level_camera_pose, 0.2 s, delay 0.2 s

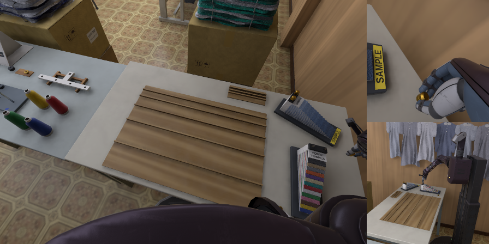R 620 588 203, 0 100 0, 100 0 7, 9, tips 13 27 104, 19 49 105, 5 49 105, -8 33 50, -18 33 45. Base. Head -3 60. Camera 1429, 0 87 50, 100 0 0
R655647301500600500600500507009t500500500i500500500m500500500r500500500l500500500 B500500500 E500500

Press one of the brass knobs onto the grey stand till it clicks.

R645637302500600500593500538000t502517494i499493498m499492496r500501498l500501499
